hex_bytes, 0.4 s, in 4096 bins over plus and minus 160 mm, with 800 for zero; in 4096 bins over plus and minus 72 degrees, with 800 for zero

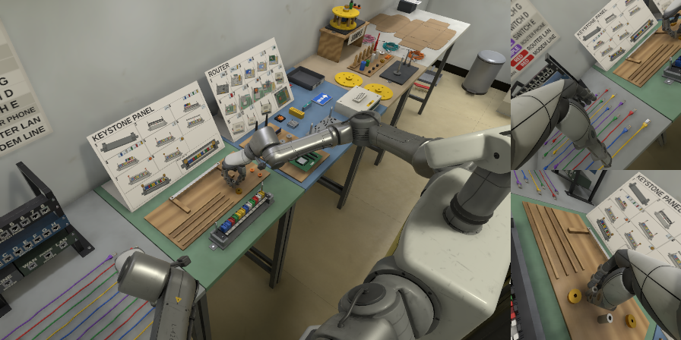R -38 956 892, 1 100 0, -100 1 8, 6, tips 16 38 134, 26 60 136, 7 58 136, -11 44 71. L -235 803 407, 1 100 0, 62 0 -78, 104, tips 9 10 133, 25 -112 135, 6 -113 135, -11 -113 131. Base. Camera 995, 3 71 71, 100 -5 0

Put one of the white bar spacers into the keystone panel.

7FC7FE6DA800800800FFF80581F7F37FD7F17F78027E17FD8008017CA800800800800800800000800800800800800800800800800800800800800800800
